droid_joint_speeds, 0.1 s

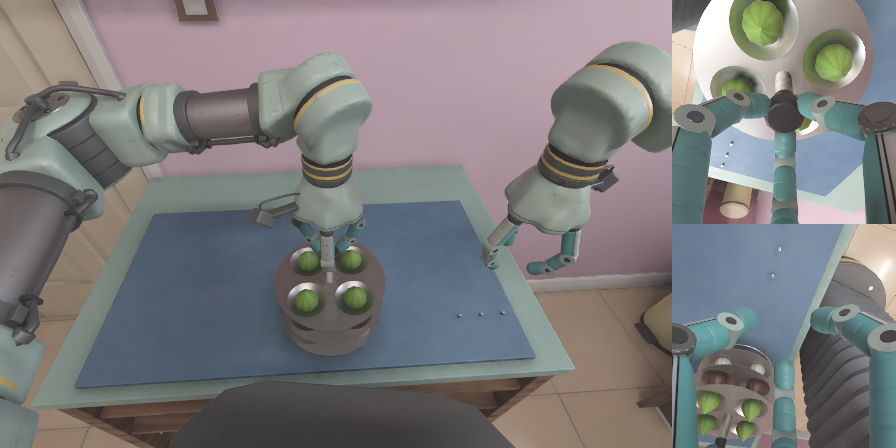R joints 103 51 -92 119 -116 113 37, 423 -235 227, 0 1 -100, -99 11 0, 47, tips 0 -31 147, 27 15 147, -27 16 147. L joints 92 20 -81 111 -127 122 112, 423 36 214, 0 0 -100, 46 89 0, 23, tips 0 20 145, 16 -11 145, -18 -9 145. Torso joints 368. Base. Camera 106 4 604, 69 5 -72, 7 -100 0

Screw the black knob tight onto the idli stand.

[0.07, -0.01, 0.01, -0.02, 0.04, 0.05, -0.04, 0.67, 0.000, 0.000, 0.000, 0.000, 0.000, 0.000, 0.000, 0.000, 0.000, 0.24, -0.01, -0.21, -0.04, 0.33, -0.29, -1.79, 0.94, 0.000, 0.000, 0.000, 0.000, 0.000, 0.000, 0.000, 0.000, 0.000, -0.030, 0.000, 0.000, 0.00]
